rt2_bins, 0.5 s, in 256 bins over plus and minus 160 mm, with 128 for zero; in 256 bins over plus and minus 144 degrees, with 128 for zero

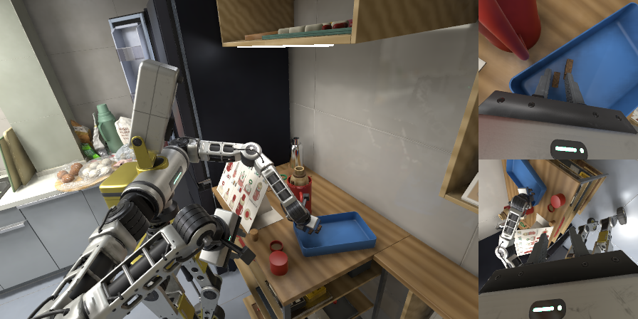R 343 -240 1167, 21 55 -81, -29 -76 -59, 42. L 582 153 858, 34 48 -81, 81 -58 0, 28. Base. Camera 453 -672 1630, -16 88 -46, 99 11 -12

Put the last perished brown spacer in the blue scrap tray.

0 128 128 128 128 128 128 159 128 128 157 128 128 128 191 128 128 128
